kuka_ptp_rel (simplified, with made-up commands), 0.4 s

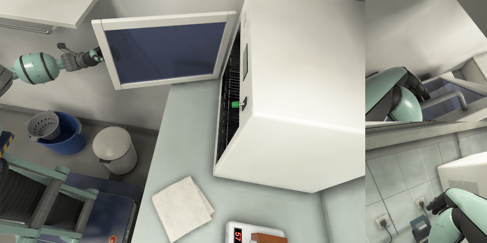R joints 59 69 -21 139 -129 89 -70, 501 -290 381, 66 47 -58, 68 -71 19, 96, tips 15 -12 123, 21 106 124, 4 106 125, -13 107 122. L joints -56 15 55 118 -4 36 161, 239 529 171, 77 -52 36, -56 -83 0, 33, tips 15 -23 125, 21 -72 125, 4 -70 125, -13 -71 121. Torso joints 414. Camera 592 -46 723, -4 52 -85, 99 16 6

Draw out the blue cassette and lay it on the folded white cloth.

L: PTP_REL {A1 -1.15, A2 -0.11, A3 1.26, A4 -1.77, A5 0.83, A6 2.52, A7 0.47}
L: GRIP(32.9)
